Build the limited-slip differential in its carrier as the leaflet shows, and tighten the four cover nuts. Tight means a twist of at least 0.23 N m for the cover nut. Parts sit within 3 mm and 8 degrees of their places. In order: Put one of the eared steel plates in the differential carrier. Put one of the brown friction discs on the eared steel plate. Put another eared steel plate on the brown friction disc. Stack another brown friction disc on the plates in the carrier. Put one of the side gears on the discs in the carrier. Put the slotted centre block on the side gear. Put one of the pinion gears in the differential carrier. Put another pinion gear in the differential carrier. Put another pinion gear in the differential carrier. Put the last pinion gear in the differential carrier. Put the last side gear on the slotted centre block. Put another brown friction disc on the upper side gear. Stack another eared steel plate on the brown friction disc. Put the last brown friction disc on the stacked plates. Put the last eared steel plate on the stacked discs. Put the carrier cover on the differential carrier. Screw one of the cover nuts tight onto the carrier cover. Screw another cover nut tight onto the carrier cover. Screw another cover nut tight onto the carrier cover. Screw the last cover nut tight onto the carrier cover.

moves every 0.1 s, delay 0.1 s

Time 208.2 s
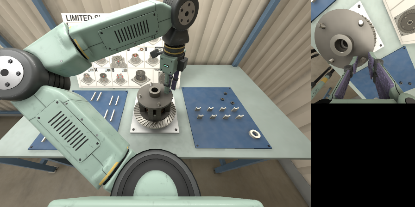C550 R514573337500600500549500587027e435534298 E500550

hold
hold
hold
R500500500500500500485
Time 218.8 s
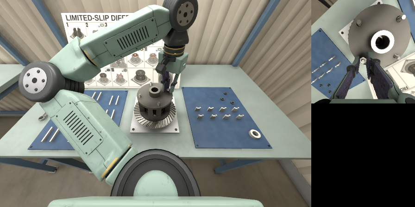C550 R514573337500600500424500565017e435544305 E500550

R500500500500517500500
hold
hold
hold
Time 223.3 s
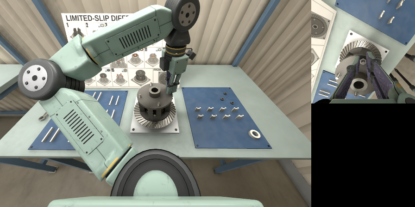C550 R515574337500600500534500406016e436543306 E500550

R499500497500557500500e499499498
R499500498500557500500e498497496
R499500498500558500500e499500499
R498500498500556500500e499502500
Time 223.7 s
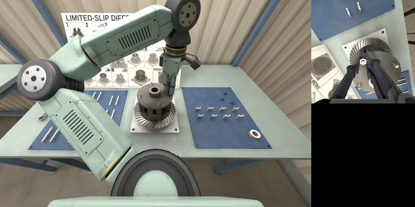C550 R515574336500600500452500412016e436542305 E500550

R498500498500557500500e498501498
R497500499500558500500e498499497
R497500499500557500500e499498497
R497500500500557501500e499497497
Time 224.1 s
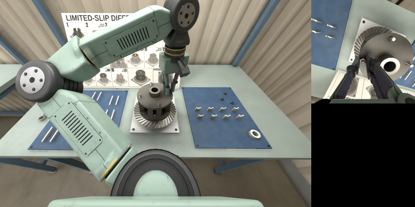C550 R515574336500600500403500477016e435543305 E500550

R497500500500557501500e500502500
R497500500500556501500e500504502
R498500501500554501500e500509506
R498500501500540500500
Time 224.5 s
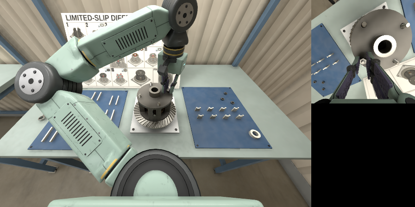C550 R514574336500600500418500557016e435543304 E500550

R499500501500524500500
R500500501500511500500
R500500500
hold
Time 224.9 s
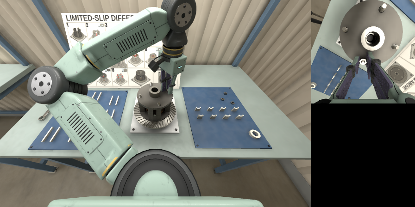C550 R513574336500600500446500584018e435548307 E500550

hold
R500500500500501500510
R500500500500501500506
hold
hold
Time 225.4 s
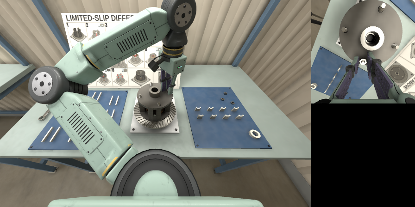C550 R513574336500600500447500585023e435548307 E500550

hold
hold
R500487500
R503474501500497500500e508481499
R516473503500484500500e516468499
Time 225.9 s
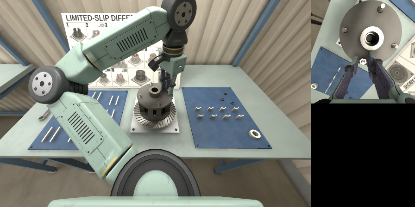C550 R513572336500600500447500585024e436547307 E500550

R530481506500469501504e524461500
R541493510500460500500
R545502511500457500500e533478515
R546510511500457500500e534495526
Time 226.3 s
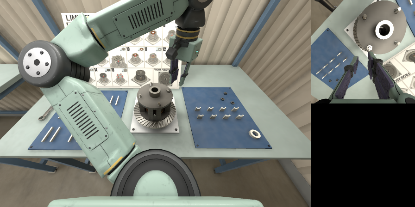C550 R525563339499600500419500558027e445532308 E500550

R547516512501456499500e535505530
R545520511501457499500e534510528
R545522510501455499500e535510526
R544522510501456499500e535512525
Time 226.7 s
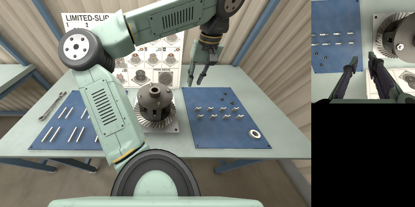C550 R544569343499600500400499498028e461532319 E500550

R543523510501457499500e536512522
R543524511501457499500e537515521
R543524511500456500500e538509516
R544523510500456499500e539512515
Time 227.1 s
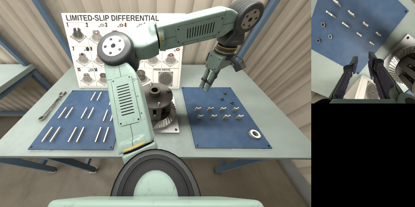C550 R563579348499600500421499438028e477537329 E500550

R544523510501456499500e540513513
R543524510501456500500
R543523510501457500500
R539520509501461499500
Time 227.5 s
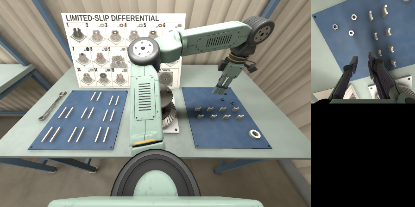C550 R581589352499600499476499403028e494541334 E500550

R535518509501466499500
R528515507501476499500
R521512505501487499500
R511507503501494499500
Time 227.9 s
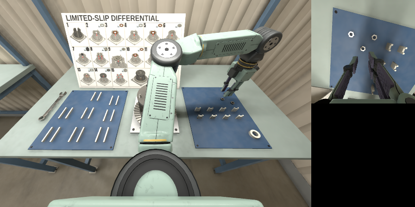C550 R595595355499600499521499402028e509542334 E500550

hold
hold
hold
R500508500500500500500
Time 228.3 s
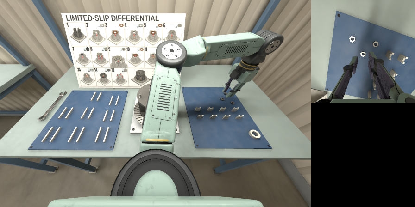C550 R599598356500600500529500404028e511543334 E500550

R500516500500498500500
R500521500
R500521500500498500500
R500518499
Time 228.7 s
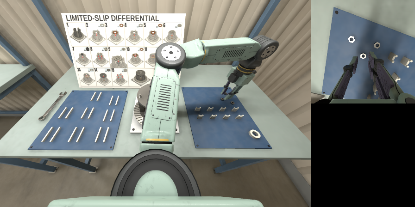C550 R599603356500600500531500405028e511545335 E500550

R500513500500499500500
R500508500
R500503500
R500501500
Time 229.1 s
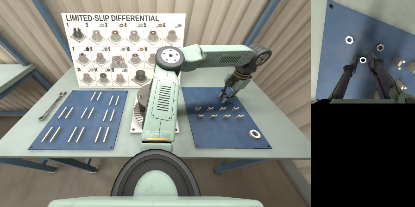C550 R599609356500600500532500405028e511548336 E500550

R500500500500500500482
R500500500
hold
hold
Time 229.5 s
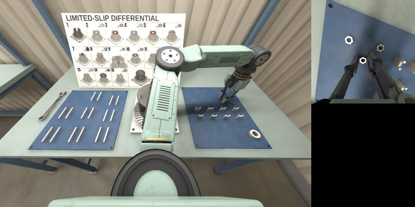C550 R599610356500600500532500405021e511548336 E500550

hold
hold
hold
R500496500
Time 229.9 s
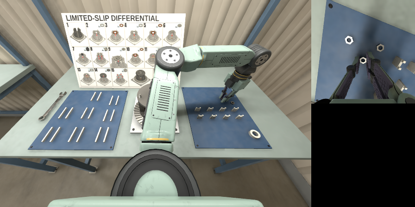C550 R599610356500600500532500405017e511548336 E500550

R500492500
R500486500
R500481500
R500478500
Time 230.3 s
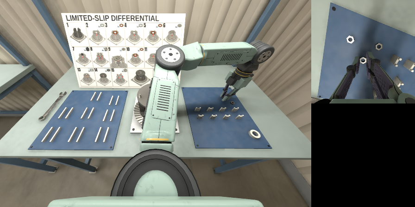C550 R599605356500600500532500405017e511546336 E500550

R500480499
R500488500
hold
hold
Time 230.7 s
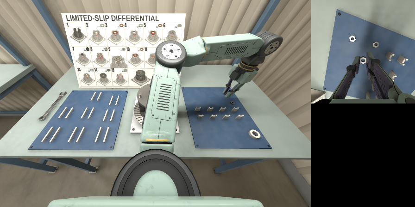C550 R599598356500600500532500405017e511543335 E500550

R500500500
R498499499500499500500
R489495497500496500500e489499501
R477489495500491500500e477502503
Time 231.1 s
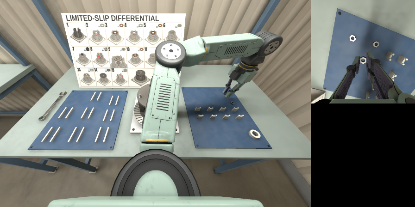C550 R599598356500600500533500405017e511543334 E500550

R465482492500479500500e465495500
R457479490499468500500e458492497
R452476488499461500500e454491494
R449475487499458501500e453494492
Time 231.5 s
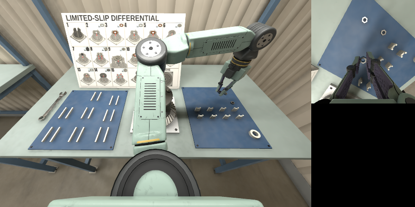C550 R585592353500600501558500418017e497541334 E500550

R448474487499457501500e454493489
R447474488499456501500e452487482
R448475488499458501500e455491482
R448474487499458501500e456493479
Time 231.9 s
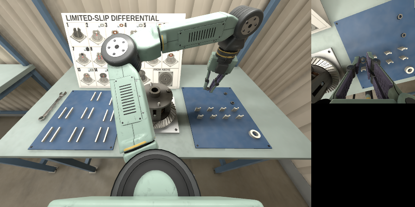C550 R563581347501600501595500468017e476537329 E500550

R448474487499457500500e457486471
R448475487499457501500e458483466
R447477487499458501500e460494470
R446480488499457500500e460496466
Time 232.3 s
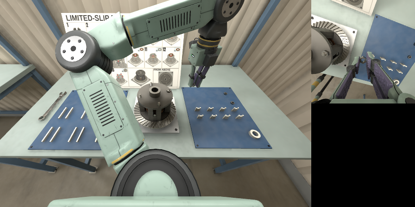C550 R538569341500600501593499537017e457532317 E500550

R444487488499457500500e460493458
R443492486498458501500e461491451
R443497485499458501500e464494447
R442499486499457500500
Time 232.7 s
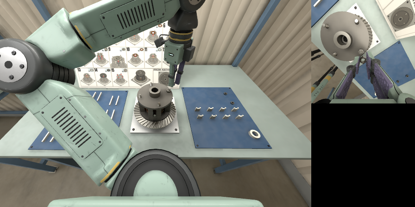C550 R518564337500600501560499580017e439530300 E500550

R444499487499458500500e470507453
R445500487499460500500e473513458
R453504489499471501500e479513464
R465508491499484501500
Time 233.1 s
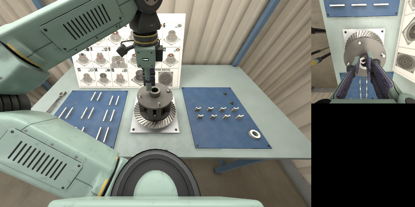C550 R491564330501600501497499600017e426533279 E500550

R481510496499493501500
R492511499
R498508500
hold
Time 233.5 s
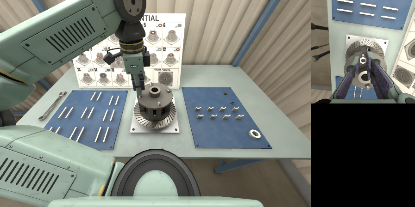C550 R484568328500600499488501599017e421536271 E500550

hold
hold
R500503500501496500500
R500507500501492500500
R500509500500490500500
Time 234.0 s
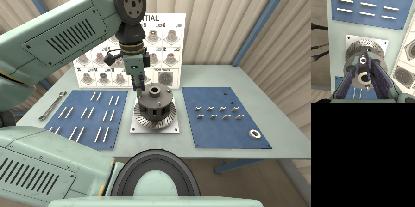C550 R484569328500600500486500599017e421536270 E500550

R500509500500489500500e498505501
R500506500500491500500e497507503
R500504500500495499500
R500502500500498500500
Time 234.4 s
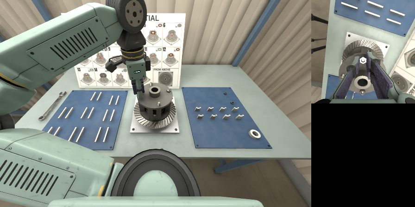C550 R484572328500600500471500596017e420537270 E500550

R500501500500499500500
hold
hold
R500501500500524500500e499503503
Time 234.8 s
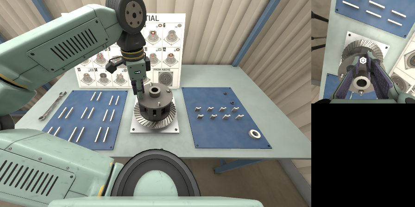C550 R484573328500600500469500595017e420537270 E500550

R500501500500547500500e497513511
R500501500500556500500e497514511
R500501500500558500500e499507505
R500501500500557500500e499505504
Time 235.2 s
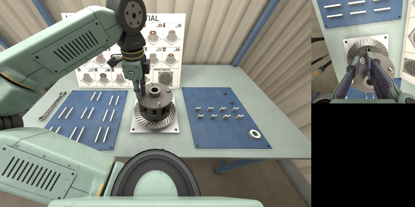C550 R484573329500600500513500599017e419541273 E500550

R500501500500557500500e499505504
R500500499500558500500e500502502
R500500499500557500500e500499499
R500500499500557500500e501497498
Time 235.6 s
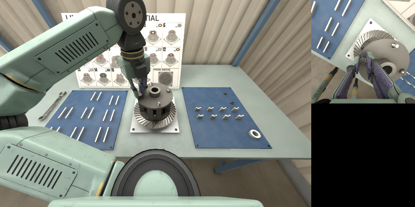C550 R484573329500600500588500548017e419543274 E500550

R499500499500558500500e501497498
R499500499500558500500e501498498
R499500499500557501500e500500500
R499500499500557501500e500501501
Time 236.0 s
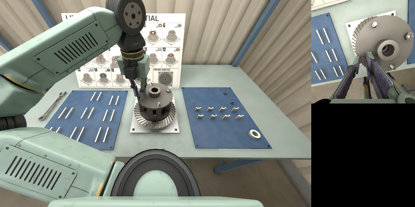C550 R484573328500600500597500476017e419542273 E500550

R499500499499558501500e500499500
R499500500499558501500e501497499
R499500500500558500500e501497498
R499500500500557500500e500501501
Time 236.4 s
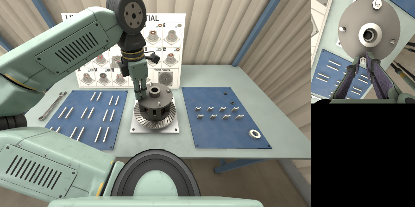C550 R484573328500600500537500407017e419542273 E500550

R499500500500557501500e500502503
R499500500500557501500e500501502
R499500500500556500500e500500500
R499500500500558500500e501498499
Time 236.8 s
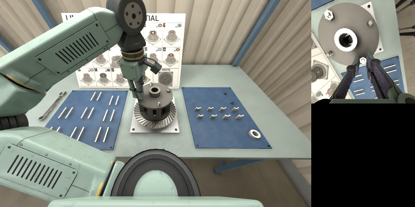C550 R484573328500600500456500410017e419543274 E500550

R499500500500558500500e501497498
R499500500500557501500e501497498
R499500500500558501500e501497499
R499500500500557500500e500505505
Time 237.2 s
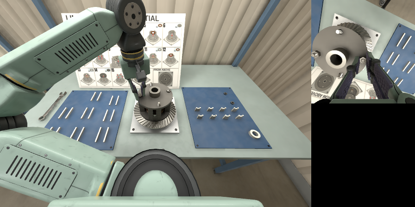C550 R484573328500600500404500474017e419542273 E500550

R499500500500555500500e499506505
R500499500500544500500e499506505
R500499500500532500510
R500499500500517500500
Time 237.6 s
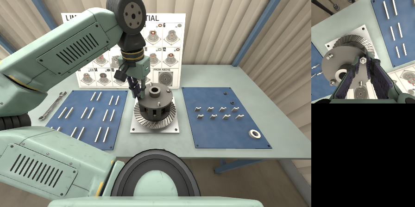C550 R484573328500600500412500548017e419544275 E500550

hold
hold
hold
hold
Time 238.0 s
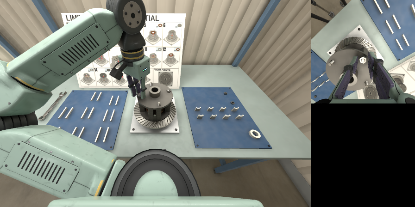C550 R484573328500600500421500561027e418547277 E500550

R500500500500477500500e502484487
R500500500500453500500
R500500499500444500500e506474479
R500500500500442500500e503487489
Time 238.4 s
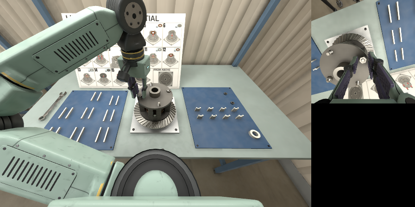C550 R484573328500600500402500522027e419541272 E500550

R499500500500443500500e501497497
R500500500500443500500e500501500
R500500500501442500500e500501500
R500500500501443500500e500501500
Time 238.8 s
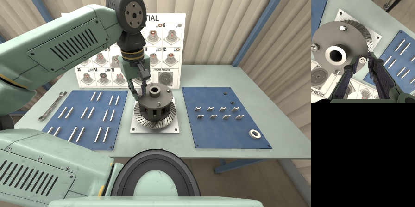C550 R484573328500600500419500441027e420537270 E500550

R500500500500443500500e499501500
R500500500500442500500e500500500
R500500500500441500500e500499499
R500500500500443500500e500499499
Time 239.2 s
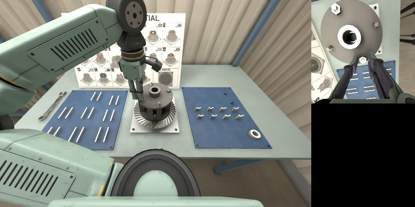C550 R484573328500600500491500400027e420537269 E500550

R500500500500443500500e500499499
R500500500500444500500e500499499
R500500500500443500500e500500500
R500500500500442500500e499502501
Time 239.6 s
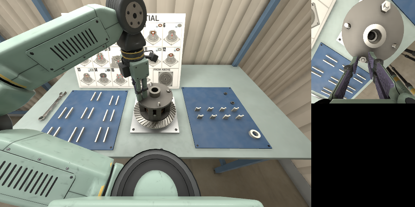C550 R484573328500600500568500427027e421537269 E500550

R500500500500443500500e499502501
R500500500500443500500e499502501
R500500500500442500500e500501501
R500500500500443500500e500499499
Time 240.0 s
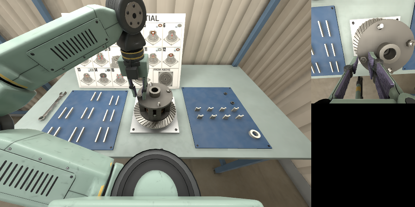C550 R484573328500600500600500492027e420537269 E500550

R500500500500442500500e501498499
R500500500500443501500e500499499
R500500500500442501500e499501500
R500500500500444500500e499503502
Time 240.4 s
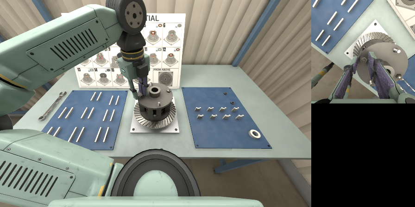C550 R484573328500600500564500576027e420537269 E500550

R500500500500452500500e500499499
R500500500500465500500e501497497
R500500500500480500500
hold
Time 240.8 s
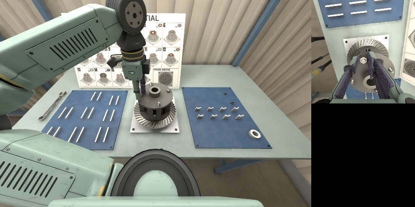C550 R484573328500600500511500599027e421536269 E500550

hold
hold
R500500500500500500485
hold
hold
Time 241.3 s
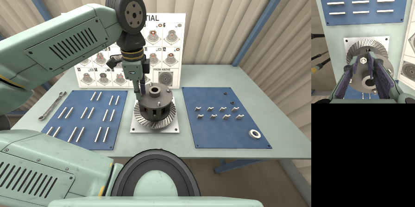C550 R484573328500600500505500600026e421536268 E500550

hold
hold
hold
R500500499500513500493
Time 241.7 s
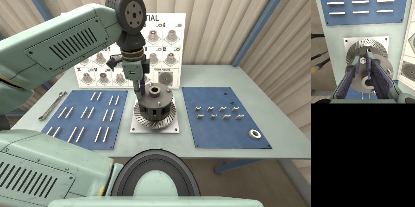C550 R484573328500600500505500600017e421536268 E500550

R500500499500535500500
R500500499500551500500e495518514
R500500499500558500500e498507506
R500500499500558500500e500500500
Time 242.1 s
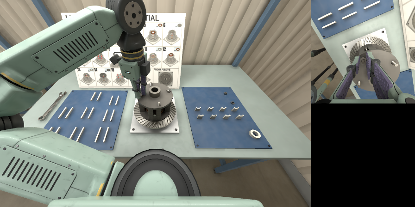C550 R484573328500600500547500588017e419541272 E500550

R500500499500558500500e501498499
R500500499500559500504e500503503
R500500499500558500500e499505504
R500500499499559500500e500502502
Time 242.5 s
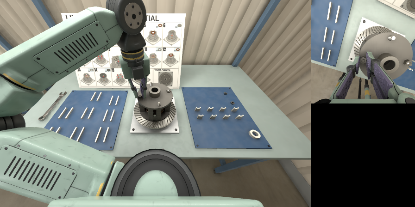C550 R484573329500600500597500524017e419542273 E500550

R499500499500558500500e501499499
R499500499500559500500e500499498
R499500499500559501500e500498499
R499500499500558501500e501498499
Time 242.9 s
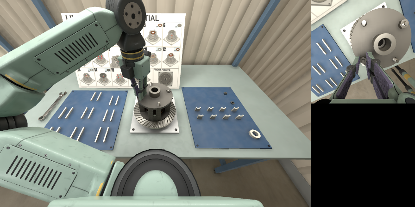C550 R484573329501600500582500442017e419543273 E500550

R499500499500558501500e501498499
R499500499500558501500e500500500
R499500499500559501500e500500501
R499500500499558501500e500499500
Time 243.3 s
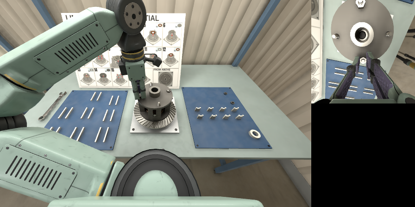C550 R484573328500600500511500401017e419543273 E500550

R499500500499558501500e500498499
R499500500500558500500e501497498
R499500500500558500500e500497497
R499500500500558501500e499503502
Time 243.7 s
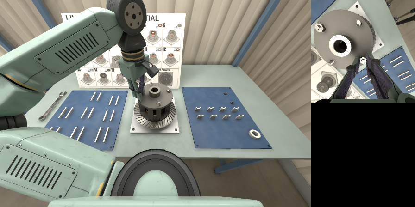C550 R484573328500600500433500426017e419542273 E500550

R499500500500559501500e499505504
R499500500500558500500e500502502
R499500500500557500500e500501501
R499500500500550500500e499505504
